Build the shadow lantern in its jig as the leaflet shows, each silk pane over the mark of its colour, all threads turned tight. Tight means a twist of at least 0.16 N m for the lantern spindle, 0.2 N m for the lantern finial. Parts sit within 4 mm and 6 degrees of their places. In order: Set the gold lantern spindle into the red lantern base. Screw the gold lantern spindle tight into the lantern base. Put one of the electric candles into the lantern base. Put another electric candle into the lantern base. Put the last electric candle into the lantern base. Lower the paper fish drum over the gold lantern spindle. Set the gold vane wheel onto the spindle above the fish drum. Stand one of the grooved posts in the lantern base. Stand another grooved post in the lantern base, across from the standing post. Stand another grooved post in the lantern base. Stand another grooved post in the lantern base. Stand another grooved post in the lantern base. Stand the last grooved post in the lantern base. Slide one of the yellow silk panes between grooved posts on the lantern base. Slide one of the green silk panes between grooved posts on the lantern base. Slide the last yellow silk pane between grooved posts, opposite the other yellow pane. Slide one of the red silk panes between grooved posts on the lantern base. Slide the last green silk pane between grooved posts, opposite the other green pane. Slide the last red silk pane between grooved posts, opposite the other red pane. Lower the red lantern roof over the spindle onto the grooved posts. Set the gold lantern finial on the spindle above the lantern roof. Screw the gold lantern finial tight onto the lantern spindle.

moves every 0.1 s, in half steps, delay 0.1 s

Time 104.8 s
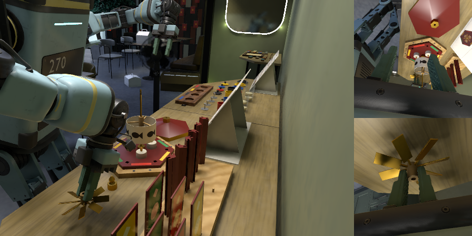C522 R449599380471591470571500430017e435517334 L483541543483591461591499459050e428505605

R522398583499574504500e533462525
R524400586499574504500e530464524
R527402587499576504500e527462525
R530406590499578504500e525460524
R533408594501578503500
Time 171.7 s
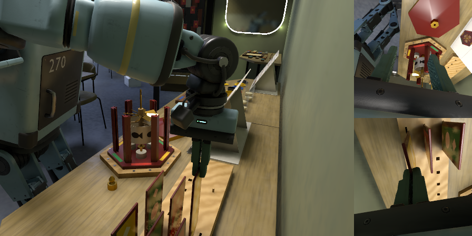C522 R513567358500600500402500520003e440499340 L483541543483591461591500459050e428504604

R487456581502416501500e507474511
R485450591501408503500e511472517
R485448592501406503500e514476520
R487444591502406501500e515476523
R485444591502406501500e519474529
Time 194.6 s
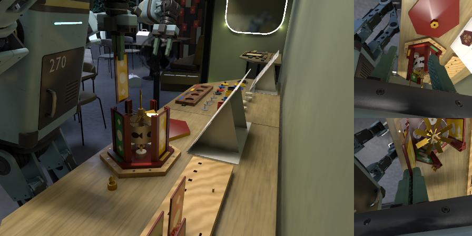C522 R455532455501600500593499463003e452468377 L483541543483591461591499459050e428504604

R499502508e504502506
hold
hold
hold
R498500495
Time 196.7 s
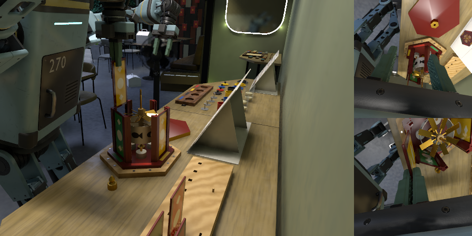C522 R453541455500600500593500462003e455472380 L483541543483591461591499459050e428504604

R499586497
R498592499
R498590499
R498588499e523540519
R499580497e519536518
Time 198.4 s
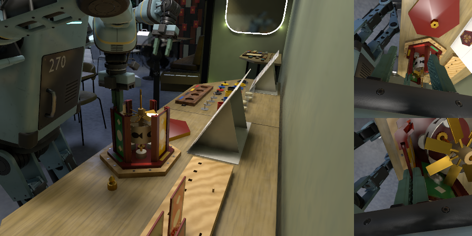C522 R453575455501600500592499462003e464487386 L483541543483591461591499459050e428504604

hold
hold
hold
hold
hold
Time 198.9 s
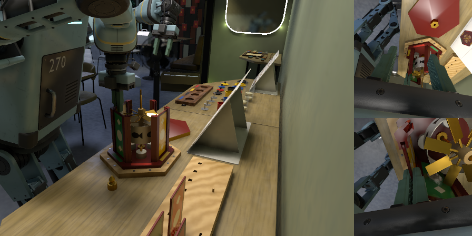C522 R453575454501600500592500462003e463487386 L483541543483591461591499459050e428504604

R500500500499498502510
R500500500499500502509
R500500500500500500500
hold
hold
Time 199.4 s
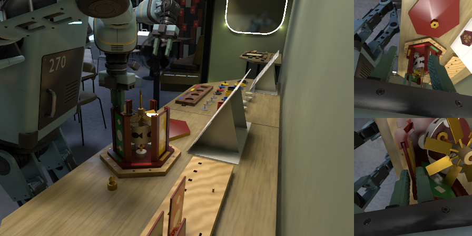C522 R453575454500600500593500462012e464488386 L483541543483591461591499459050e428504604

hold
R500480500
R501460498500502500500
R503456493500506500500
R508464479500514500500
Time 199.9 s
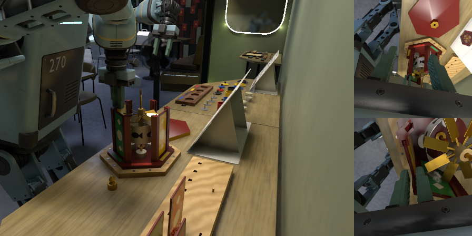C522 R453570454500600500592500461012e462484383 L483541543483591461591499459050e428504604

R520472452500534500500
R532480426500554500500e466482425
R538486403500572500500e454486406
R543488390500580500500e445496401
R545492385500584500500e439504400
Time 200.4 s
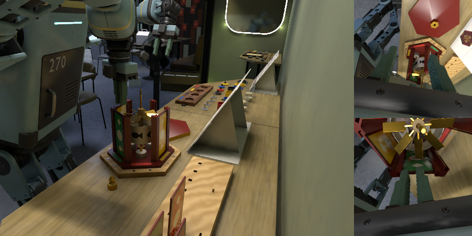C522 R460564439501600500571500430012e455481368 L483541543483591461591499459050e428504604

R547496385498584499500e439506413
R547496385498584499500e437508423
R546496387498582499505e440512433
R547500385498582499500e442518438
R546502387498580499507e446536439
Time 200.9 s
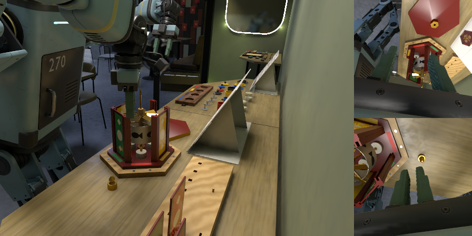C522 R474563405500600500493500400017e435484341 L483541543483591461591500459050e428504604

R545502385499580497500
R545504385498580499503
R545508385498580499500
R545508386498580499500e473534475
R545508385498578499500e482536480
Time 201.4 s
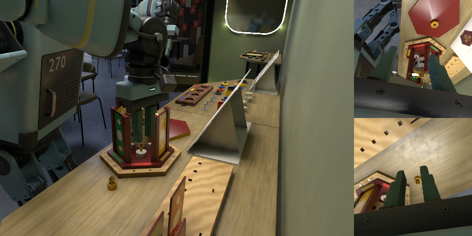C522 R485564377500600500432500427024e426491332 L483541543483591461591499459050e428504604

R545508385498578499500e490528488
R545508385499580497500e498516495
R546506387499580497500e507508503
R545506391499576497500
R540508398498570499500
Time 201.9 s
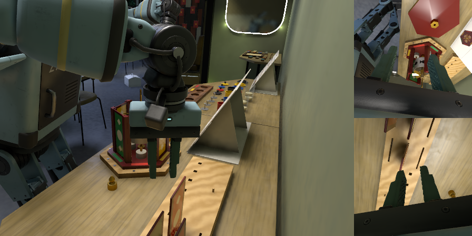C522 R498566343500600500400500501024e425498329 L483541543483591461591499459050e428504604

R532510420498554499500
R523506449498536499500
R513504477499518497500
hold
R502500501
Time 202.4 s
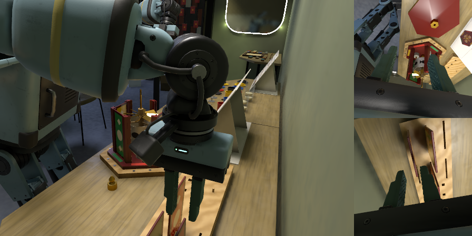C522 R505568327500600500407500538024e429500331 L483541543483591461591500459050e428504604

hold
R500502500
R497514503
R493528506
R496542505
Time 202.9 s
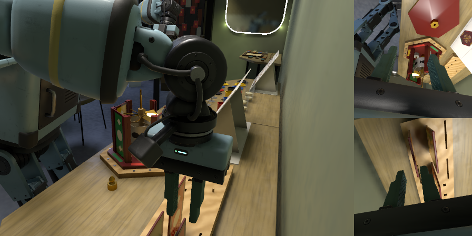C522 R504570328500600500407500537024e428501331 L483541543483591461591499459050e428504604

R499548502e510514502
R500544500e509510503
R500530500
R500516500
hold
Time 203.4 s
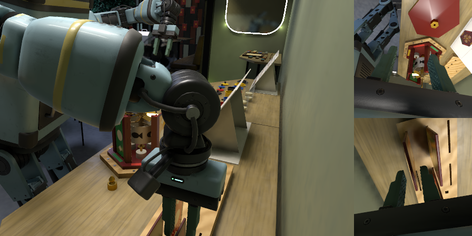C522 R504580328500600500407500537024e430504331 L483541543483591461591499459050e428504604

hold
R502498501500500500476
hold
hold
hold
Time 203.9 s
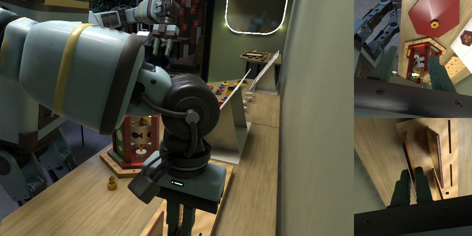C522 R504580328501600500407501537003e430504332 L483541543483591461591499459050e428504604

hold
hold
R497478501
R497456501
R497438501
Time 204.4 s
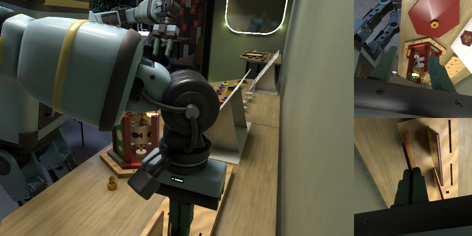C522 R504576328501600500407501537003e429503331 L483541542483591461591500459050e428504604

R497428503501498503500
R499408508499492502500e495464502
R499390515497484501500e492452505
R494384532495470502500e493450508
R489386552492456504500e490452509
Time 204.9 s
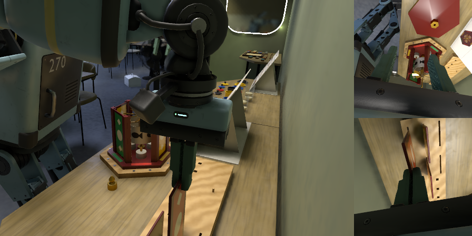C522 R503550332500600498403500525003e426493332 L483541543483591461591499459050e428504604

R483406575492440504500e491462507
R481424596496430500500e491464507
R478450609499428502500
R472470620503430503500
R471484624506434502500
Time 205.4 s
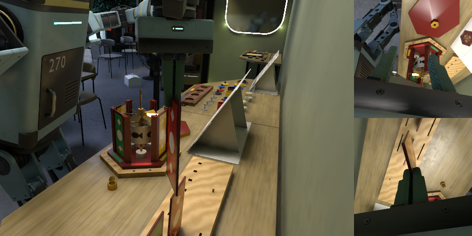C522 R497532358502600494407499464003e425484334 L483541543483591461591500459050e428504604

R468490627507434503500e513482516
R466496626507436505500
R466496626505436504500
R466502626505434504500
R466502626503434503500e543484539
